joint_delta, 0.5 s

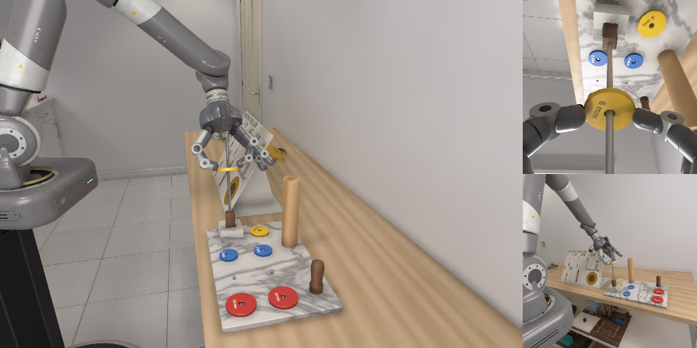R joints -28 18 -2 112 -54 70 10, 542 86 219, 17 -47 -87, 95 30 3, 46, tips 0 -36 158, 30 101 173, 0 33 161, -30 108 171. Torso joints 795. Camera 649 -740 516, -2 93 -35, 100 2 0

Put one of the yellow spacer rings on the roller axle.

R472591476532487388627485t500503499i500500500m500495498r500504497
